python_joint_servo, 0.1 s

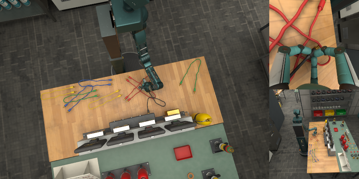R joints 75 20 76 -36 -105 -140, 94 -310 22, -18 58 -80, 71 64 30, 13, tips 0 -18 136, 7 4 132, -17 10 136. Torso joints 695. Base. Camera -59 -564 1482, 3 14 -99, 98 -21 0
arm.servo_j([1.312, 0.342, 1.320, -0.621, -1.826, -2.450])
arm.gripper.move(0.013)
arm.move_thumb(0.000, -0.018, 0.136)
arm.move_index(0.007, 0.004, 0.132)
arm.move_middle(-0.017, 0.010, 0.136)
torso.move(0.695)
base.move(0.000, 0.000, 0.000)

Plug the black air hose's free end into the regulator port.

arm.servo_j([1.311, 0.345, 1.344, -0.625, -1.848, -2.466])
arm.gripper.move(0.000)
arm.move_thumb(0.000, -0.011, 0.132)
arm.move_index(0.008, 0.004, 0.131)
arm.move_middle(-0.008, 0.005, 0.131)
